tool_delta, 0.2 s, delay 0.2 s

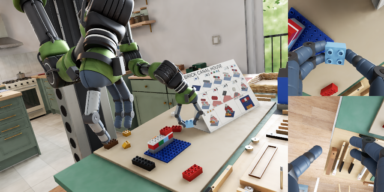R -85 151 375, 0 100 0, 41 0 91, 45, tips 0 -32 145, 12 30 146, -12 31 146. L 132 358 817, 0 100 1, 98 0 -17, 25, tips 0 20 144, 12 -22 146, -12 -22 147. Base. Camera 467, -4 25 97, 99 17 0

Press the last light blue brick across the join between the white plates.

R500500500500500500500t500500499m500500500 L486427487502500539485t500477490i500519493m500521492 B500500500
